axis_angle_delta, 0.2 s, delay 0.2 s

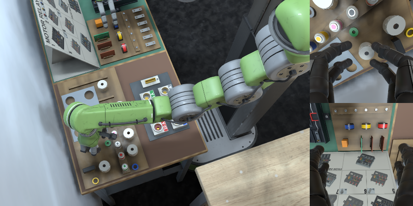R 415 -330 208, 0 0 -100, 0 100 0, 126, tips 18 -74 147, 18 74 147, -18 74 147, -18 -74 147. L 592 114 89, -2 0 -100, 58 82 -1, 33, tips 18 25 147, 18 -24 147, -18 -25 146, -18 25 146. Base. Camera 513 488 1261, -13 -35 -93, -94 33 1

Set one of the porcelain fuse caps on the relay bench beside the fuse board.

right position: 0.0 0.0 0.0; rotation: 0.41 0.91 0.04 0.1
left position: 2.0 0.0 -1.2; rotation: -0.17 -0.98 0.10 1.0; gripper: 3.3; thumb: 0.0 -0.1 0.0; index: 0.0 0.0 0.0; middle: 0.0 0.0 0.0; ring: 0.0 0.0 0.0
base: 0.0 0.0 0.0
